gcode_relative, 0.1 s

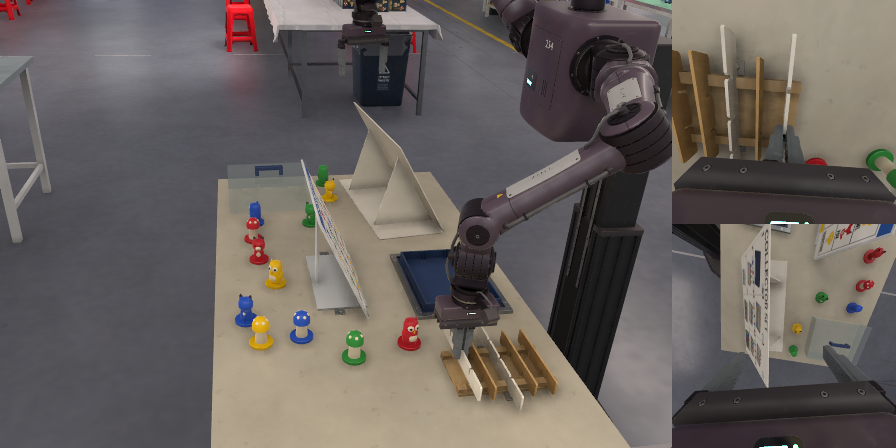R 497 -338 414, 0 0 -100, 95 31 0, 110. L 393 435 52, 0 0 -100, 100 5 0, 3. Base. Camera 755 1404 840, -10 -88 -46, -99 10 3

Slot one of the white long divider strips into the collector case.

T2 G91 G1 X-2.0 Y-19.0 Z12.4 A0.0 B0.0 C0.0 S0.4
